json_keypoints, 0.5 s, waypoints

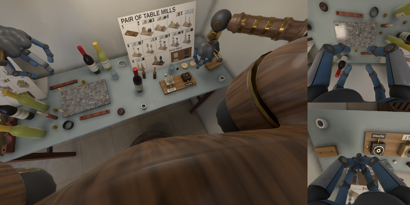R 497 -502 1004, 2 -7 -100, 67 74 -3, 0, tips 0 -9 178, 9 0 179, 0 10 179, -10 0 179. L 603 351 1188, 0 0 -100, -72 70 -1, 76, tips 0 48 179, 48 0 179, 0 -48 179, -48 0 179. Base. Camera 90 -20 1615, 36 -13 -92, -34 -94 0
{"right": {"points": [494.2, -493.8, 1123.5, 490.4, -509.3, 1004.1, 503.9, -494.5, 1003.4], "thumb": [0.0, -8.9, 178.4], "index": [9.0, 0.0, 178.7], "middle": [0.1, 10.3, 178.6], "ring": [-10.3, -0.3, 178.5]}, "left": {"points": [602.3, 351.0, 1308.1, 568.3, 384.2, 1187.8, 637.3, 316.9, 1188.4], "thumb": [0.0, 48.1, 178.9], "index": [47.5, 0.4, 178.5], "middle": [-0.2, -47.9, 178.7], "ring": [-48.0, -0.1, 178.9]}, "base": [0.0, 0.0, 0.000]}

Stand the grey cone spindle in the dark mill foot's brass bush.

{"right": {"points": [479.8, -416.1, 1134.2, 476.4, -430.5, 1014.7, 489.9, -415.8, 1014.2], "thumb": [0.0, 7.1, 168.0], "index": [-14.1, -0.1, 163.6], "middle": [0.2, -12.9, 162.9], "ring": [12.6, -0.3, 162.9]}, "left": {"points": [602.5, 351.2, 1308.3, 568.6, 384.7, 1188.2, 637.3, 317.4, 1188.5], "index": [47.6, 0.4, 178.5], "middle": [-0.4, -48.0, 178.9], "ring": [-47.9, -0.3, 178.7]}, "base": [0.0, 0.4, 0.000]}
